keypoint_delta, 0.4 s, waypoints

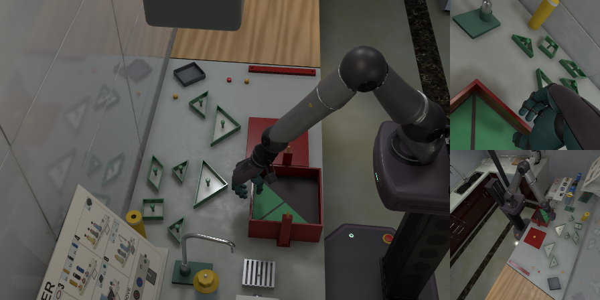R 75 1278 912, 25 97 2, -97 25 -4, 26, tips 15 26 124, 21 68 126, 4 66 126, -13 67 122, -28 65 109. Base. Camera 1363, 0 76 65, 100 0 0

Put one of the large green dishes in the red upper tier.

R500496500496502501505500501t500501500i500499500m500501500r500501499l501505500 B500500500
